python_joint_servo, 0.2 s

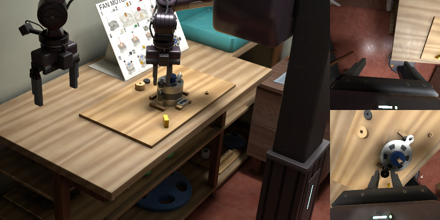R joints 35 29 -55 80 -80 -45 173, 438 -148 109, 0 0 -100, -78 -63 0, 31. L joints -38 127 8 115 -46 12 136, 401 369 294, 0 0 -100, 0 -100 0, 110. Torso joints 893. Base. Camera -479 1218 953, 47 -72 -50, -82 -57 6
right.servo_j([0.612, 0.513, -0.958, 1.404, -1.405, -0.783, 3.020])
right.gripper.move(0.031)
left.servo_j([-0.660, 2.223, 0.133, 2.013, -0.802, 0.211, 2.368])
left.gripper.move(0.110)
torso.move(0.893)
base.move(0.000, 0.000, 0.000)

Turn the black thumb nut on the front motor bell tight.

right.servo_j([0.641, 0.524, -1.006, 1.408, -1.392, -0.754, 2.777])
base.move(0.000, 0.000, 0.001)
